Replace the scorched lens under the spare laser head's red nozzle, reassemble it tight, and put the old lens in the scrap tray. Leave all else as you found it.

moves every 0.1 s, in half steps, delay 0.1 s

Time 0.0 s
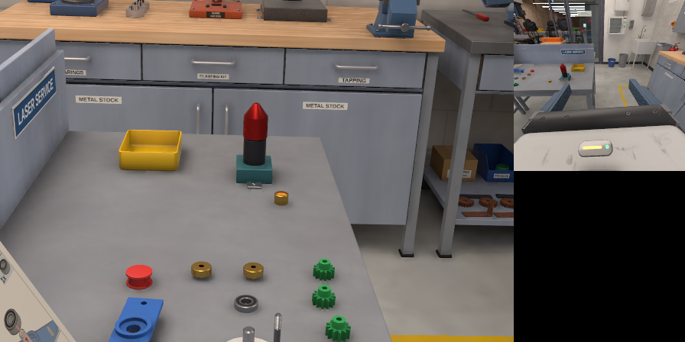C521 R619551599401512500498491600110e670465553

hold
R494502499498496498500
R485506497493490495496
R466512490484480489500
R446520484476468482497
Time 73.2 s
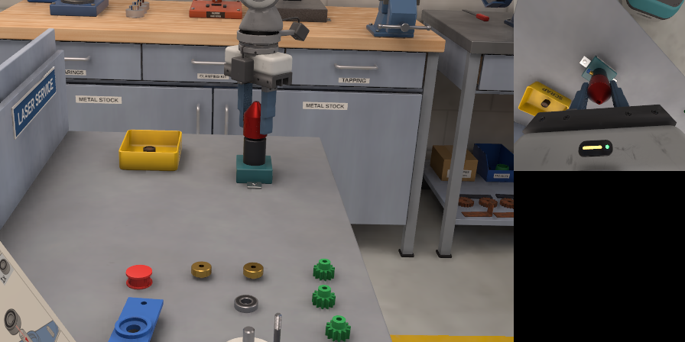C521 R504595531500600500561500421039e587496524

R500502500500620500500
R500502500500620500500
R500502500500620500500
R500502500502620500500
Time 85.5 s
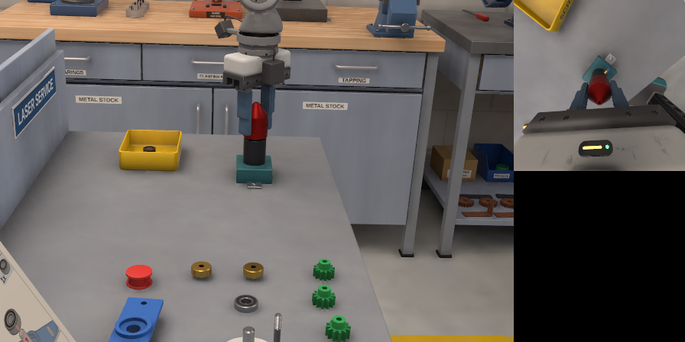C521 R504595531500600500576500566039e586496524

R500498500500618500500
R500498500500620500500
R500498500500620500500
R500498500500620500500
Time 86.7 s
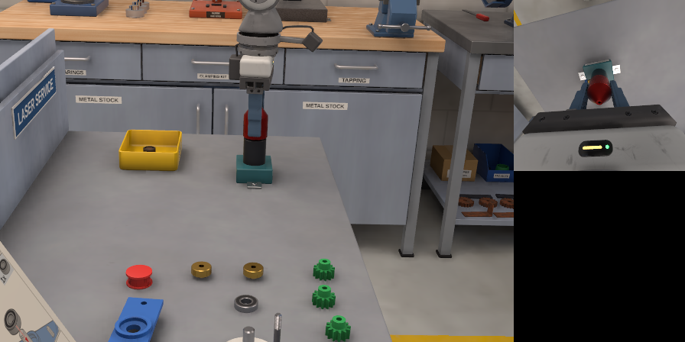C521 R504595531500600500480500402039e586496524

R500500500502620500500
R500500500502620500500
R500500500502620500500
R500500500502622500500
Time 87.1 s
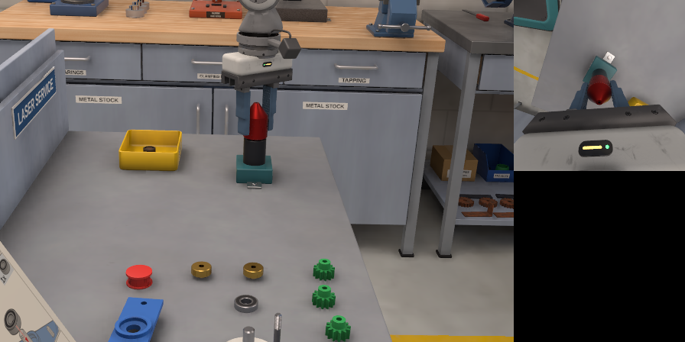C521 R504595531500600499415500448039e586496524

R500500500502622500500
R500500500502620500500
R500500500502620500500
R500500500502620500500
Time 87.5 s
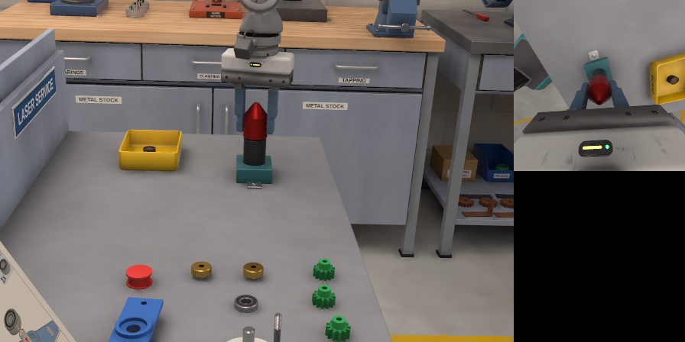C521 R504595531500600500404500528039e586496524

R500500500500622500500
R500500500500620500500
R500500500500606500500
R500500500500588500510
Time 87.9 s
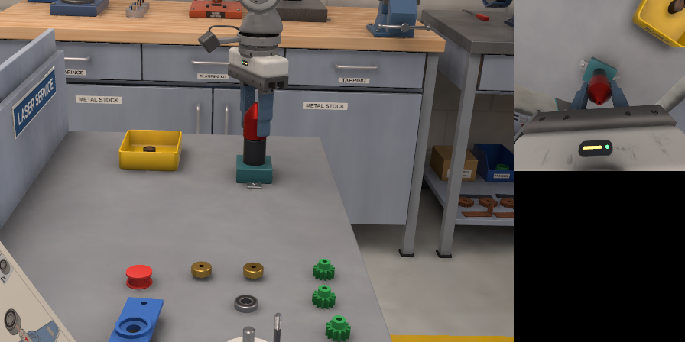C521 R504595531500600500456500590039e586496524

R500500500500552500508
R500500500500516500500
R502498500500478500500
R502498500500448500500
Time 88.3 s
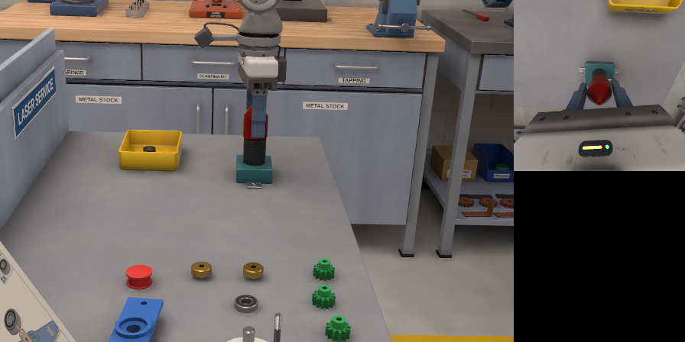C521 R504595531500600500484500599047e586496524

R500498500500416500500
R500500500500394500500
R500500500500382500500
R500500500500380500500
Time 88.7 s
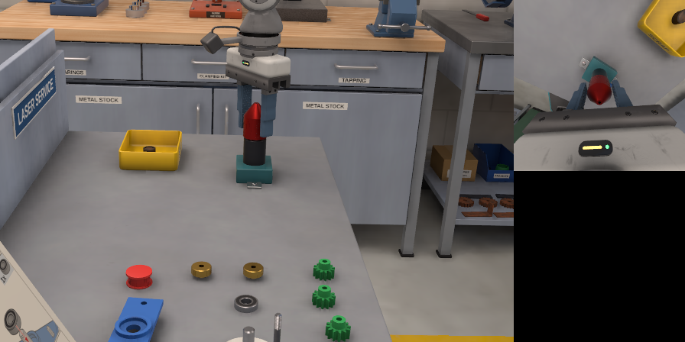C521 R504595531500600500431500572047e586496523

R500500500500380500500
R500500500500380498500
R500500500500380498500
R500498500500380500500
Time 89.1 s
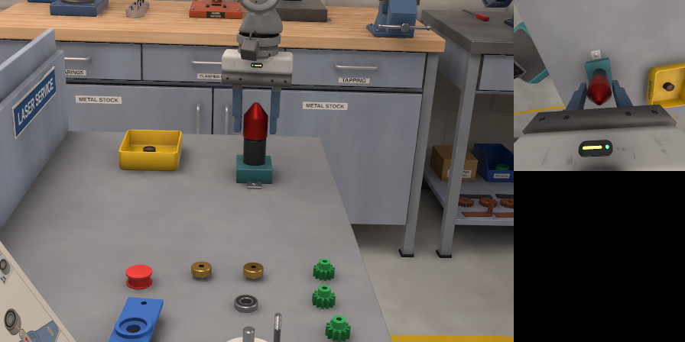C521 R504595531500600500400500497047e586496523

R500500500498380500500
R502498500500380500500
R500500502500380500500
R500500500500380500500
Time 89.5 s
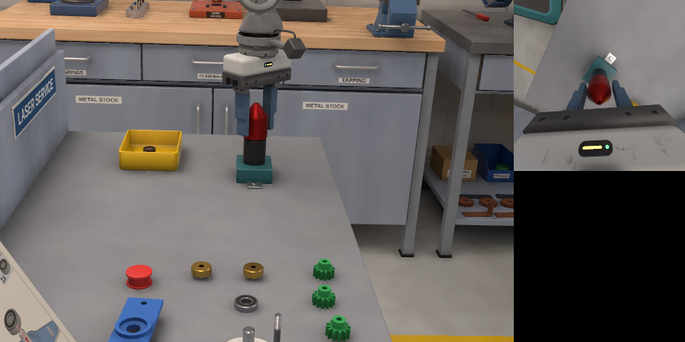C521 R504595531500600500435500424047e586496524

R500500500500380498500
R500500500500384498500
R500500500500400500500
R502500500500424500500
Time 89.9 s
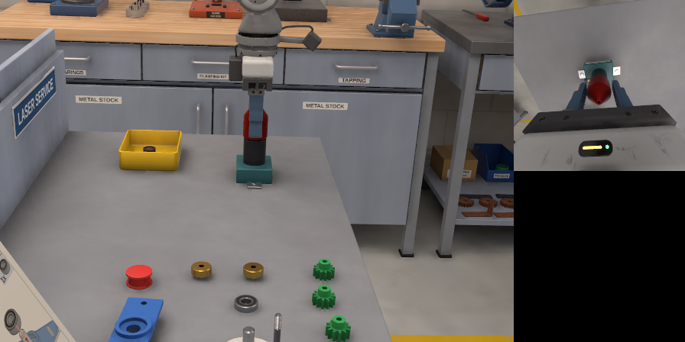C521 R504595531500600500510500400047e586496523

R502498500500458500500
R500498500500484500500
hold
R500500500500500500483
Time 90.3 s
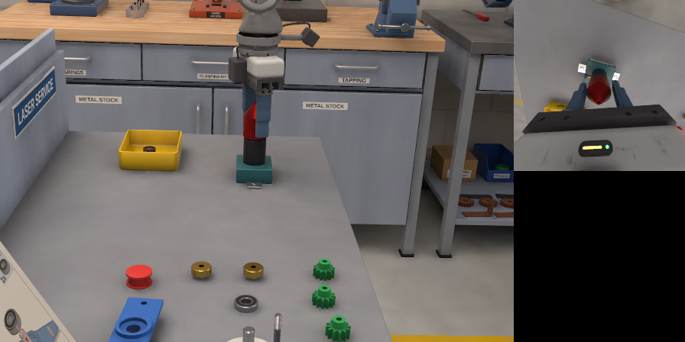C521 R504595531500600500536500407047e586496523

hold
R500500500
hold
hold
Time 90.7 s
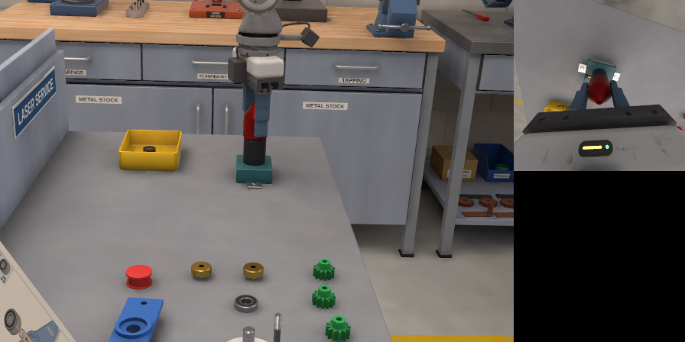C521 R504595531500600500536500407040e586496523

hold
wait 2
R502500500500524500500
R502500500500552500500
R502500500500582500500
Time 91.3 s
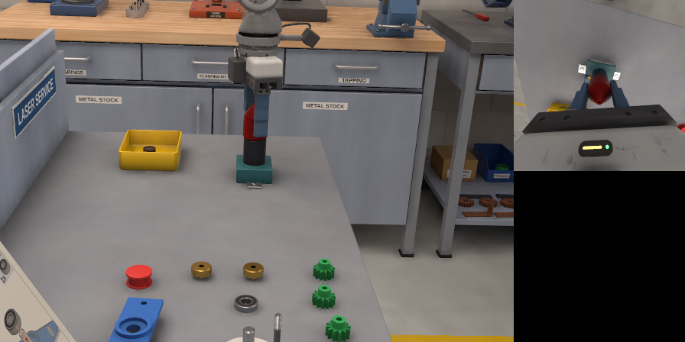C521 R504595531500600500526500403040e586496523

R502500500500600500500
R502500500500612500500
R502498500500614500500
R502498500500614500500
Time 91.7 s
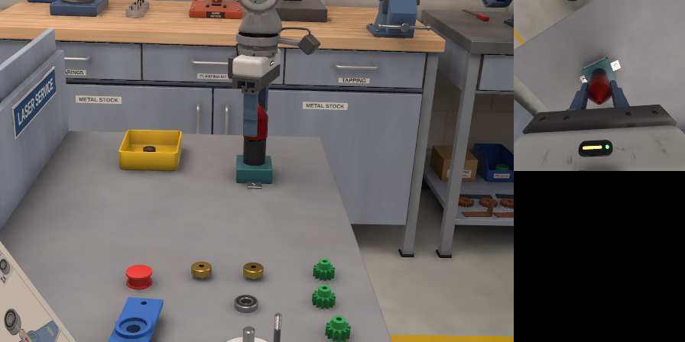C521 R504595531500600500459500409040e586496524

R502498500502614500500
R502498500502616500500
R500498498502612500500
R500498498502594500500
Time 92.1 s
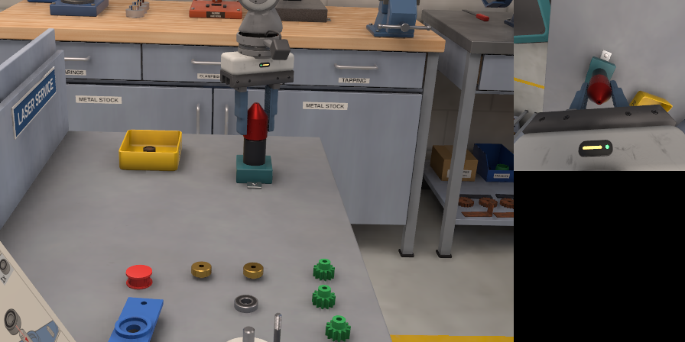C521 R504595531500600499406500465040e586496524

R500498498502576500500
R500498498502568500500
R500498498500568500500
R500498498500568500500
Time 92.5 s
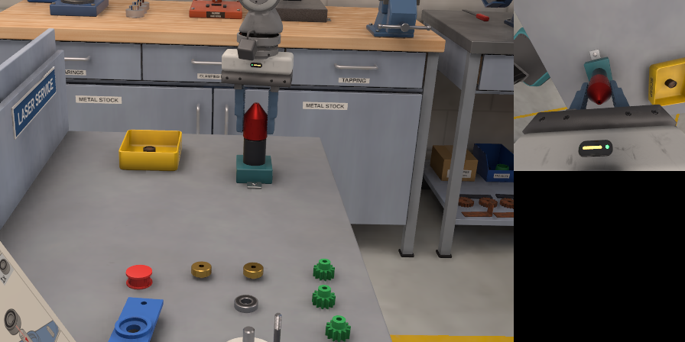C521 R504595531500600500402500518040e586496524

R500498498500564500500
R500498498500560500500
R500498498500558500500
R500498498500554500500
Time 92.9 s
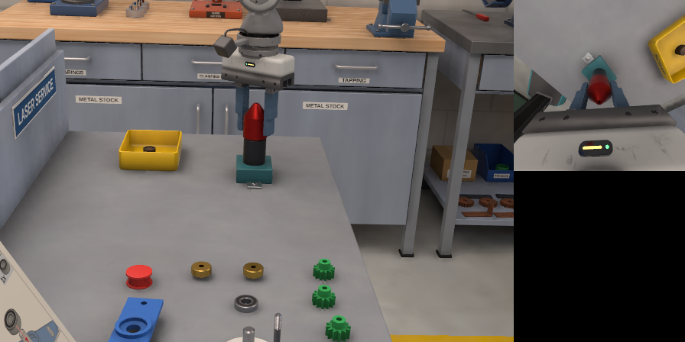C521 R504595531500600500418500557040e586496524

R502498502500550500500
R502498500500544500500
R500498500500540500500
R500498500500526500500
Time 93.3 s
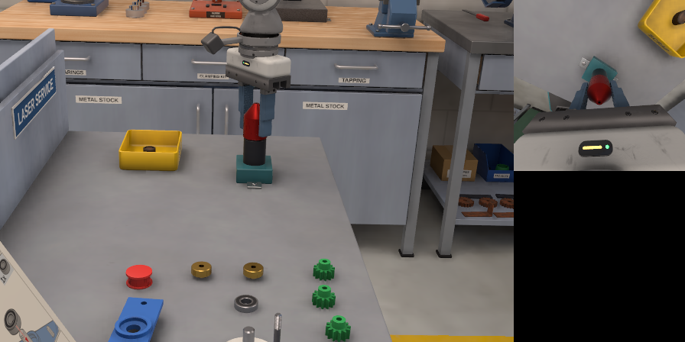C521 R504595531500600500440500580040e587496524

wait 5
R502496500
hold
hold
R502496500500502500520
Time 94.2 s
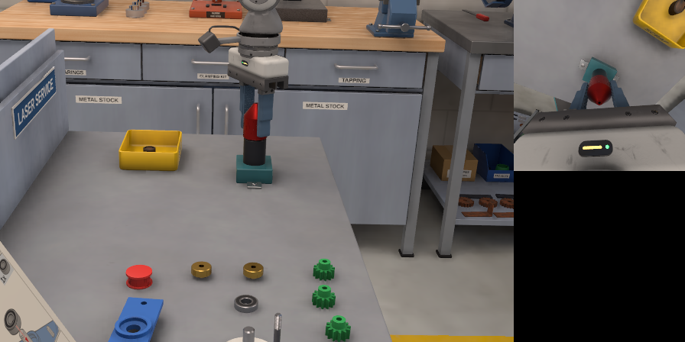C521 R504595531500600500447500585040e587496524

hold
hold
hold
hold
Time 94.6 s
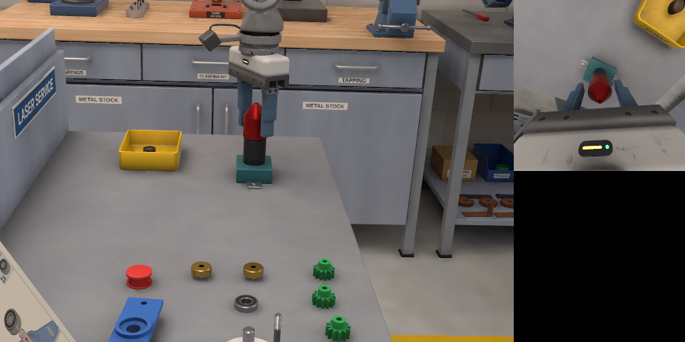C521 R504595531500600500447500585060e587496523

hold
R500490500
R500474500
R500448502500500500504
R502424502500500502500
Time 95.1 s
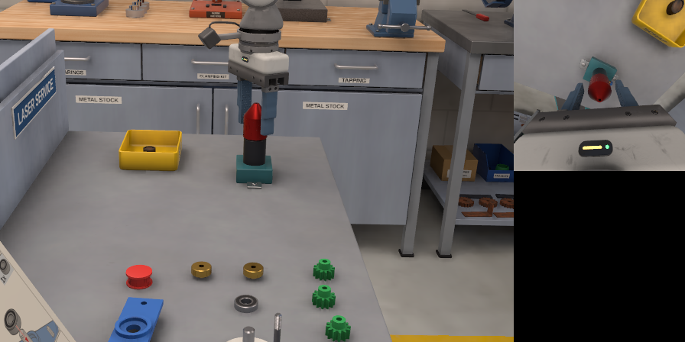C521 R504593531500600500447500585060e587495523

R507412503498504509505
R513418506491506518500
R522436510489510527500
R525454512487510531500
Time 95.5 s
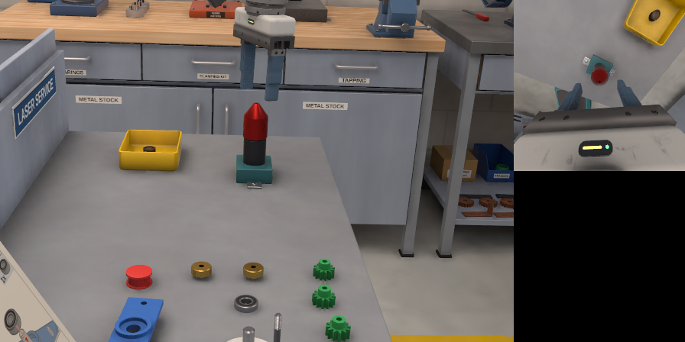C521 R505578531494600498449499586067e595487524

R526468509485510531504
R524474510483510530500
R524478510483510530500
R524480510483510530500
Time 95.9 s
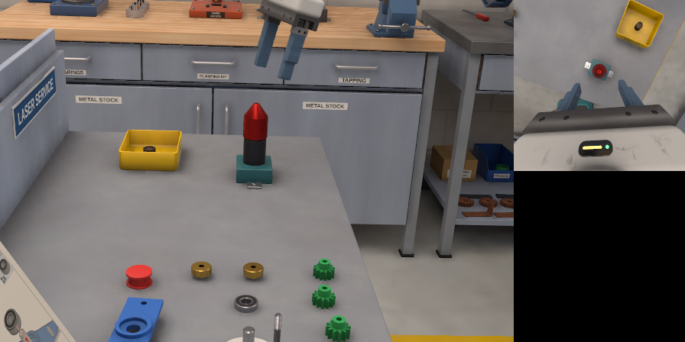C521 R511570533472595489456497590071e609475526

R526482509485510529504
R524484510487510527500
R520486507488508521500
R513490506490504514500
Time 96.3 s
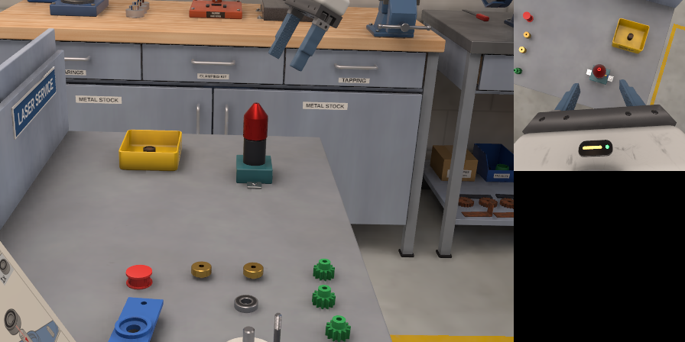C521 R516566535453586482463498593075e620469527

R507494505494502509500
R505496503497502507500
hold
hold
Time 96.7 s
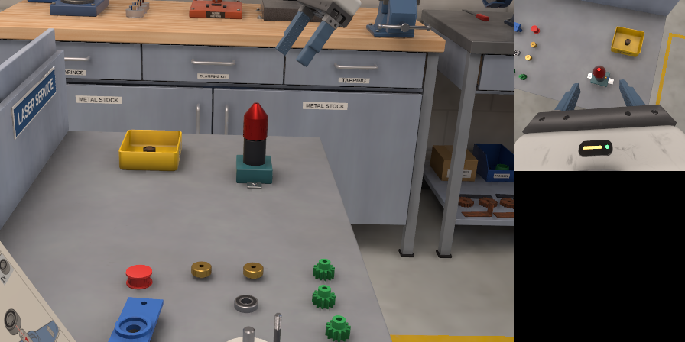C521 R518565536445581480465500594075e624467528

hold
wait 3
R500502500
hold
hold
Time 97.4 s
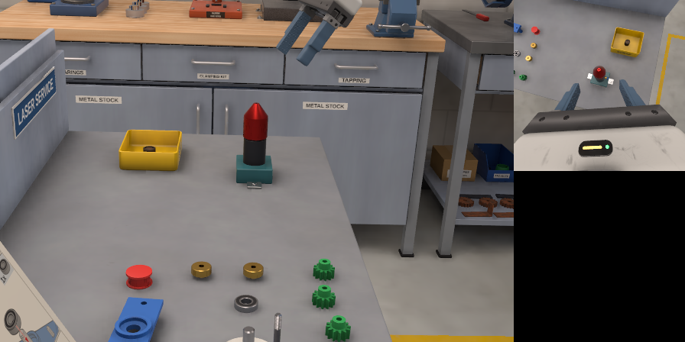C521 R518565536445581480465500594075e624467528

hold
hold
hold
hold
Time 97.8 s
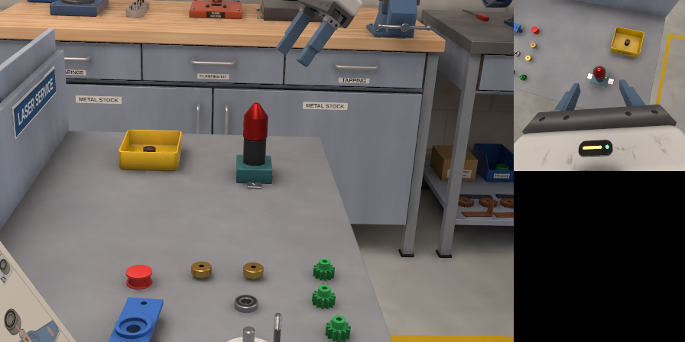C521 R518565536445581480465500594075e624467528

hold
hold
hold
hold
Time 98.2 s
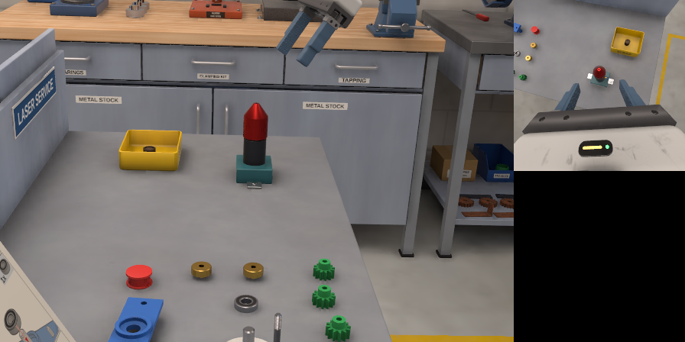C521 R518565536445581480465500594075e624467528

done
